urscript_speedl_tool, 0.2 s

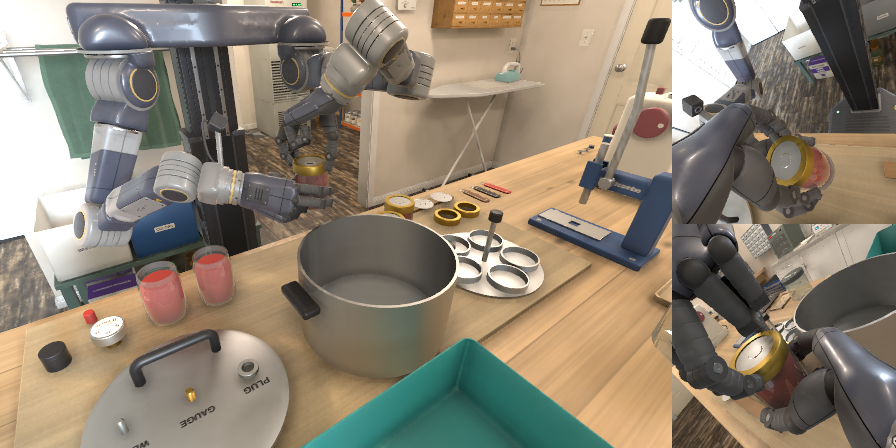R -42 288 625, 63 34 70, 74 0 -67, 60, tips 16 8 124, 24 83 125, 6 84 125, -10 43 56, -22 42 51. L -45 227 623, -1 100 1, 93 1 -37, 57, tips 8 -11 124, 25 -82 125, 7 -84 126, -10 -43 56, -22 -41 51. Base. Camera 450, 0 50 86, 100 0 0

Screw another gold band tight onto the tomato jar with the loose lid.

speedl(in_tool([0.001, 0.001, -0.045, 0.00, 0.00, 0.00]), a=5) # right
rq_move(72) # right
set_thumb([0.001, -0.029, 0.000]) # right
set_index([0.000, 0.029, 0.000]) # right
set_middle([0.000, 0.030, 0.000]) # right
set_ring([0.000, -0.006, 0.005]) # right
set_little([0.000, 0.000, 0.000]) # right
speedl(in_tool([0.000, 0.002, 0.001, 0.00, 0.00, 0.00]), a=5) # left
rq_move(144) # left
set_thumb([0.013, 0.009, 0.005]) # left
set_index([0.001, -0.006, 0.001]) # left
set_middle([0.000, 0.000, 0.000]) # left
set_ring([0.000, 0.000, 0.000]) # left
set_little([0.000, 0.000, 0.000]) # left
set_base([0.000, 0.000, 0.00])
